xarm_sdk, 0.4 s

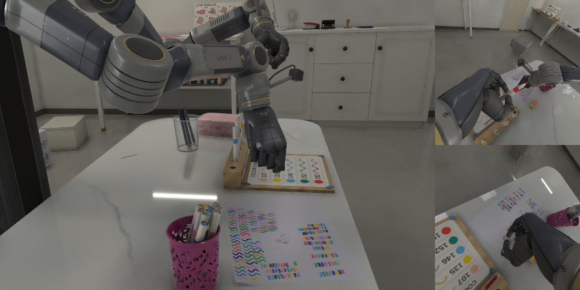R 540 -2 87, -2 31 -95, 38 -87 -30, 1, tips 18 35 106, 19 56 108, 6 45 63, -10 43 56, -22 41 51. L 510 187 288, -38 -70 -60, -91 38 14, 1, tips 18 -34 106, 19 -55 108, 7 -45 62, -10 -43 56, -22 -41 51. Base. Camera 550 -766 404, -16 93 -33, 99 15 -3
right.set_servo_cartesian([539.9, -1.9, 87.5, -162.6, -5.7, 22.0])
right.set_gripper_position(6)
right.move_thumb(17.6, 34.7, 106.2)
right.move_index(18.6, 55.9, 107.8)
right.move_middle(6.4, 44.8, 62.7)
right.move_ring(-10.0, 42.6, 56.0)
right.move_little(-21.8, 41.5, 50.9)
left.set_servo_cartesian([510.4, 186.8, 287.7, 167.2, -51.8, -102.4])
left.set_gripper_position(9)
left.move_thumb(17.6, -34.1, 106.5)
left.move_index(18.6, -55.2, 107.9)
left.move_middle(6.6, -45.0, 62.2)
left.move_ring(-10.2, -42.9, 56.4)
left.move_little(-21.9, -41.4, 51.2)
base.move(0.0, 0.0, 0.0)

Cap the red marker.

right.set_servo_cartesian([545.6, 5.4, 121.7, -154.0, -13.6, 41.0])
right.set_gripper_position(0)
right.move_thumb(18.4, 41.1, 103.2)
right.move_index(19.6, 49.9, 104.6)
right.move_middle(6.4, 44.6, 62.8)
right.move_ring(-10.0, 42.2, 56.1)
right.move_little(-21.4, 41.3, 51.0)
left.set_servo_cartesian([510.5, 186.9, 287.8, 167.2, -51.8, -102.4])
left.set_gripper_position(0)
left.move_thumb(18.0, -39.4, 104.3)
left.move_index(20.2, -48.6, 103.9)
left.move_ring(-10.3, -42.6, 56.3)
left.move_little(-21.5, -41.0, 52.0)
